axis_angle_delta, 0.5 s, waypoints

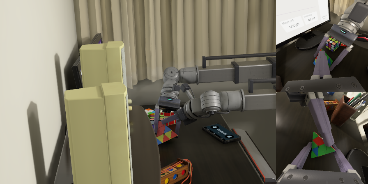R 741 -14 39, 18 69 -70, 97 0 25, 69. L 743 -10 87, 57 -65 -50, -75 -66 0, 0. Camera 888 1553 726, -3 -95 -32, -100 5 -5

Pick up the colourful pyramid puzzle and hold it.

right position: 0.0 0.0 5.0; gripper: 6.4
left position: 0.0 0.0 4.5; rotation: 0.78 0.62 0.08 0.1; gripper: 0.0
